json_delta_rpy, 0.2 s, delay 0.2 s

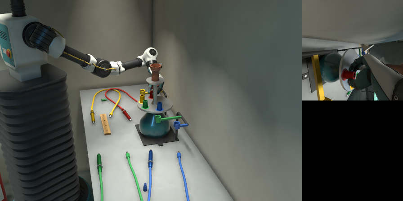R 487 -423 220, -54 -3 -84, 6 -100 0, 20, tips 12 27 124, 24 62 125, 6 62 124, -10 42 56, -22 42 51. Base. Camera -596 -1495 922, 63 63 -44, 71 -70 1

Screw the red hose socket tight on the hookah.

{"arm": {"position": {"x": -0.4, "y": 1.1, "z": 0.4}, "rotation": {"roll": 0.1, "pitch": -0.1, "yaw": 16.9}, "grip": 0.27, "middle": {"middle_x": 0.0, "middle_y": -1.5, "middle_z": -0.1}}}
